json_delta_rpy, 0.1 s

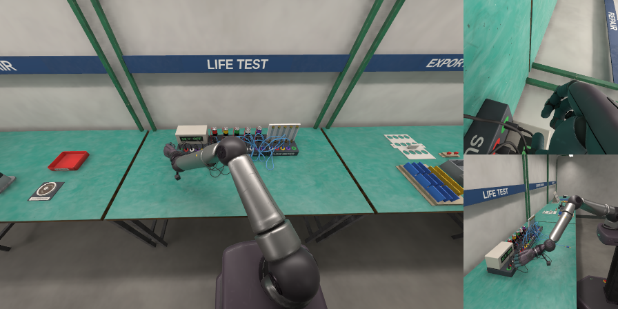R 690 471 103, 88 -14 -45, 19 98 8, 12, tips 17 28 107, 17 66 108, 6 44 74, -10 40 66, -21 39 59. Base. Camera 22 154 782, 67 -2 -74, -3 -100 0

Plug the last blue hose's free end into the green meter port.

{"arm": {"position": {"x": -12.2, "y": 0.0, "z": 10.1}}}
